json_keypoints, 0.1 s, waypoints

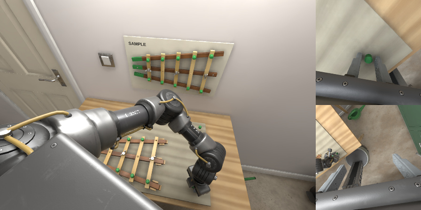R 453 -358 539, 0 0 -100, 0 -100 0, 110. L 364 -2 27, 0 0 -100, -64 -77 0, 31. Base. Head 33 47. Camera 117 43 781, 58 37 -73, 54 -84 0
{"right": {"points": [453.2, -358.4, 659.0, 453.2, -293.4, 539.0, 453.2, -423.4, 539.0]}, "left": {"points": [363.6, -1.7, 147.1, 347.5, -21.1, 27.1, 380.0, 17.9, 27.2]}, "base": [0.0, 0.0, 0.000], "head": [0.571, 0.813]}

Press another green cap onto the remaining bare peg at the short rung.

{"right": {"points": [453.3, -358.1, 659.1, 453.3, -293.1, 539.1, 453.2, -423.1, 539.1]}, "left": {"points": [364.1, -1.6, 147.6, 357.5, -10.4, 27.6, 371.4, 6.5, 27.6]}, "base": [-0.9, 0.0, -0.001]}
